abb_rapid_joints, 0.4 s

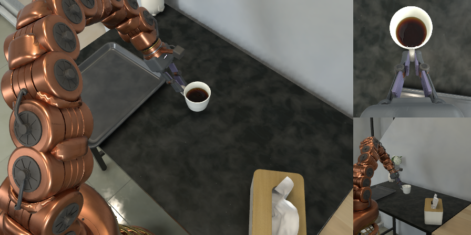R joints -12 16 -20 18 -6 23 -60, 579 149 111, 13 -56 -82, -97 -23 0, 10. Torso joints 570. Camera 150 -307 929, 35 40 -85, 69 -72 -5
MoveAbsJ [-11.6,16.2,-20.0,18.2,-6.2,22.8,-60.1], vmax, fine, tool0;
g_MoveTo 9.8;
Set_torso [569.8];

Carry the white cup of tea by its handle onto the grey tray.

MoveAbsJ [-20.7,15.5,-22.5,18.5,-0.8,23.2,-59.4], vmax, fine, tool0;
g_MoveTo 0.0;
